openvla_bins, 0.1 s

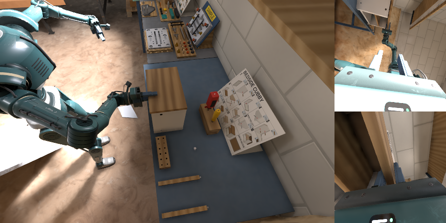R -62 -83 803, 99 -12 8, 0 -53 -85, 21. L -437 -506 1035, 51 72 -47, -1 -54 -84, 42. Base. Camera 1712, 1 -53 -85

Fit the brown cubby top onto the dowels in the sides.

125 129 128 128 128 128 78 128 128 128 128 128 128 97 128 128 128
